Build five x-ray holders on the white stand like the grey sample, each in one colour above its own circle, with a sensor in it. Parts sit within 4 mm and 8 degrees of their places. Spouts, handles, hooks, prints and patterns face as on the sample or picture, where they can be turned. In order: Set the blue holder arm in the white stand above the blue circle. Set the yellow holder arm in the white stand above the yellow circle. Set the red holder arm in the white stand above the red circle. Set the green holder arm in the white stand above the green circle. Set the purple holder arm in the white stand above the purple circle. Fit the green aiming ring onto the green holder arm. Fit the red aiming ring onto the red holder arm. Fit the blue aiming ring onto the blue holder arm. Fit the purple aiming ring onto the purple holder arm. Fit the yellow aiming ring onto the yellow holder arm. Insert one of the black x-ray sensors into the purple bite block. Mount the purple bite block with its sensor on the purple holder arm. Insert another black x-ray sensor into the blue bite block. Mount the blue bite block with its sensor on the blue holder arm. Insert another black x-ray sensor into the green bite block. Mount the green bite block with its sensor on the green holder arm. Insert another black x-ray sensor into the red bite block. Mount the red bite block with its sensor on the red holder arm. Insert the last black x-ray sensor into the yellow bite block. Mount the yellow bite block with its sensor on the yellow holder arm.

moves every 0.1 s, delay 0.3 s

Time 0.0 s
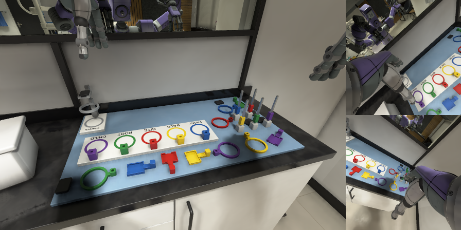C532 R565521306500600500493500600096t515488623i521606624m504606625r487607622e616494228 L456513344500600500506500400096t515512623i521394624m504394625r487393622e408504277 E496532

hold
R500497500 L500497500
R500491499e499491498 L500491499e503502505
R500483499501500500500e499482496 L500482498501500500500e506499508
R500476499e499474494 L500475499e508493507
R500472499e497471494 L500471499e510486505
R500471499e497471495 L500471499e510483503
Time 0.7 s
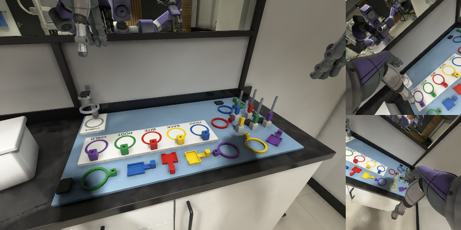C532 R565520306500600501493499600096t515488623i521606624m504606625r487607622e615493228 L456512344500600501506501400096t515512623i521394624m504394625r487393622e409506280 E496533

R500474499501500500500e498473495 L501474499501500500500e508483501
R500478499e499473494 L500477499e506483499
R500479499e498472494 L500478499e506482498
R500479499e498472494 L500478499e506481497
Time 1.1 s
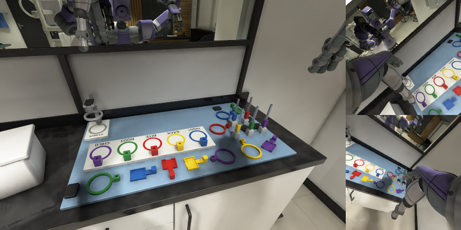C532 R565518309500600501493499600096t515488623i521606624m504606625r487607622e614492229 L455510347500600501507501400096t515512623i521394624m504394625r487393622e413510284 E496532

R500478500e498472495 L500478500e507481497
R500479500e497471495 L500479500e508482496
R501479500e497470494 L500480500e509482495
R500482501e496469494 L500483501e510484494
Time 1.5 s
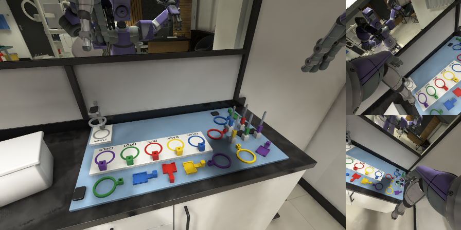C532 R565519312500600502493498600096t515488623i521606624m504606625r487607622e613492231 L455511351500600502506502400096t515512623i521394624m504394625r487393622e414513287 E496532

R500487502499500500500e496470496 L500489503499500500500e511487494
R500496504e497478500 L500499504e510496496
R500502504499500500500 L500506504498500500500e508503500
hold
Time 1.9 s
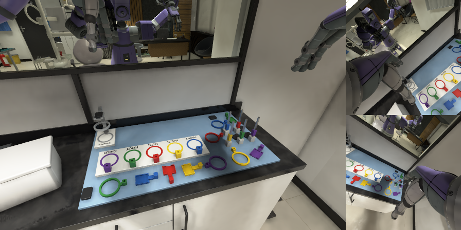C532 R564521319500600502493498600096t515488623i521606624m504606625r487607622e611490235 L455513357500600502506502400096t515512623i521394624m504394625r487393622e418516292 E496532

L500501501
hold
hold
hold
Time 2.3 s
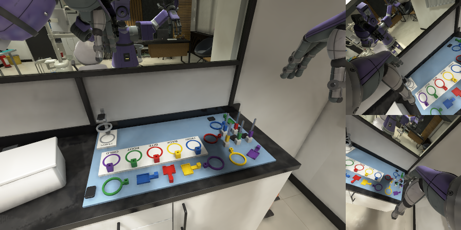C532 R564526324500600499493501600096t515488623i521606624m504606625r487607622e610488239 L454519362500600499507499400096t515512623i521394624m504394625r487393622e421520294 E496532

Li498500500m500512501r500507501
Li496500500m500543488r500533498
Li495500500m501558464r501561474
Lm502543455r502554453
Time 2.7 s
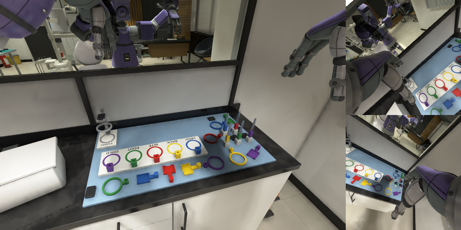C532 R564525324500600500493500600096t515488623i521606624m504606625r487607622e610488239 L455518362500600499506499400096t515512623i521394624m504396626r488395622e421519294 E496532

Li498500500m502519466r499529452
Lr500507472
Lm500502493r501502491
Lm500501495r501500495
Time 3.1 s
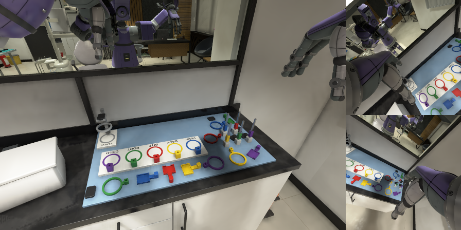C532 R564525324500600500493500600096t515488623i521606624m504606625r487607622e610488239 L455518362500600500506500400072t515512623i516396624m506455582r489459579e421519295 E496532

Rm500499500
R500500500i498500500m500488501r500494501
Ri496500500m500457488r500467498
Ri495500500m502442464r502439474
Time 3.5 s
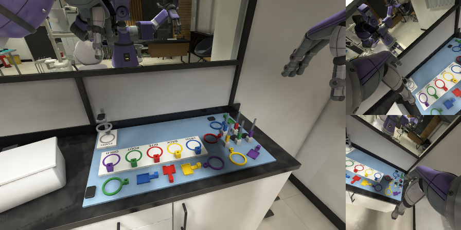C532 R564525324500600500493500600096t515488623i521606624m504606625r487607622e610488239 L455518362500600500506500400072t515512623i515394624m506457575r490460567e421519294 E496532

Rm502457455r502445453
Ri498500500m502481466r505471450
Rr502493473
Rm500498493
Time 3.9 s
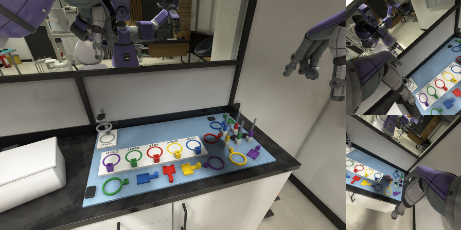C532 R564525324500600500493500600073t515488623i516605624m505548593r489547597e610488239 L455518362500600500506500400072t515512623i515394624m506457574r490459566e421519294 E496532

Rm500499495r500500496
R501502499500499500500t500505501i500495501 L498502498t500495501i500504501
R504509498500497500500t500510501i500490501 L494506493500502500500t500490502i500510502e486503494
R509520496500494500500t500512501i500488501 L487513485500504500500t500488501i500512501e472509488
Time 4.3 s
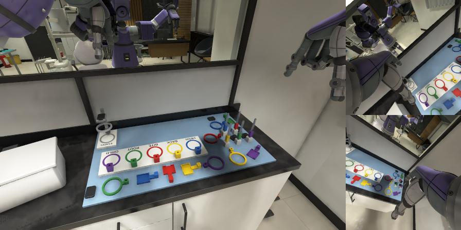C532 R564525324500600500493500600072t515488623i515605624m506543576r491540569e610488239 L455518362500600500506500400072t515512623i515394624m506457574r490459566e421519294 E496532

R516534493500489500500t500513500i500487500r500500499 L477522476501507500500t500487500i500513500e457514479
R518539492500487500500t500512500i500487500 L474528472500508500500t500490500i500511500e455520475
R515533493500488500500t500513500i500487500 L479523475500507500500t500489500i500512500
R512526495499491499500t500514500i500487500 L484517481499505500500t500488500i500512500
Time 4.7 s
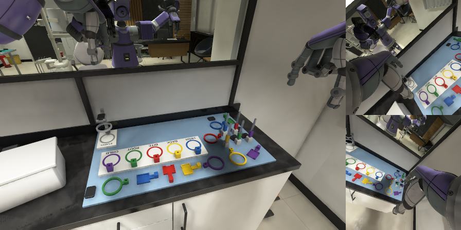C532 R568533322500600500485500599051t515501624i516592625m506543574r490540567e616497238 L449523356500600500501500400051t515499625i516408625m506457574r490459566e410523290 E496532

R511523496499493499500t500512500i500488500 L486515485499504500500t500489500i500512500
R510523496499493500500t500510500i500493500e511562511 L486515485499505500500t500490500i500511500
R509524496500492500500t500507500i500496500e504590525 L484516483500505500500t500491500i500505500
R511526496500491500500t500502500i499497500 L484517482500505500500t499500500i500501500
